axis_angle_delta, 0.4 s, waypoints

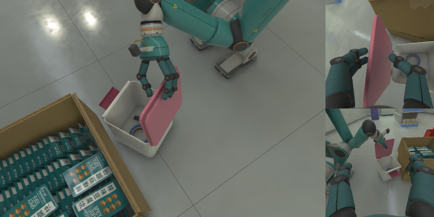R 518 -171 504, -10 95 -31, 99 11 -1, 126, tips 0 -75 146, 12 74 147, -12 74 147. L 523 217 369, 34 67 -67, 44 -74 -51, 45, tips 0 29 144, 12 -34 146, -12 -33 146. Camera 684 500 912, -24 -38 -89, -84 55 -1

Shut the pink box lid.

right position: 0.0 0.0 0.0
left position: 3.6 -6.8 -2.5; rotation: 0.46 0.59 -0.66 14.6; gripper: 4.7; thumb: 0.0 0.4 0.1; index: 0.0 0.2 0.0; middle: 0.0 0.1 0.0
